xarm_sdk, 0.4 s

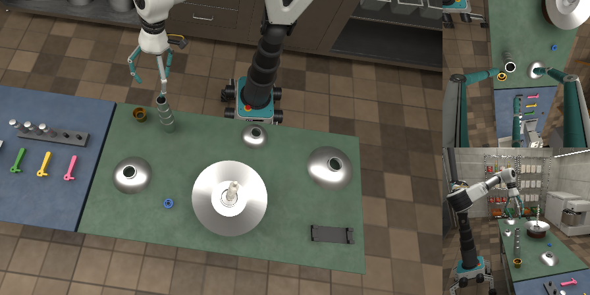R 411 -454 347, 19 -12 -97, 82 -53 22, 89, tips 0 -51 200, 44 25 200, -44 26 200. Base. Camera 913 -261 1105, -35 3 -93, -3 100 5
arm.set_servo_cartesian([411.3, -454.1, 347.4, 167.1, -0.2, 57.3])
arm.set_gripper_position(434)
arm.move_thumb(0.0, -51.4, 199.8)
arm.move_index(44.2, 25.1, 199.7)
arm.move_middle(-44.2, 25.7, 199.6)
base.move(0.0, 0.0, 0.0)

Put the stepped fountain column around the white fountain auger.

arm.set_servo_cartesian([409.9, -453.7, 304.5, 167.1, -0.2, 57.3])
arm.move_thumb(0.0, -50.9, 200.0)
arm.move_index(44.5, 25.2, 199.8)
arm.move_middle(-44.4, 25.8, 199.6)
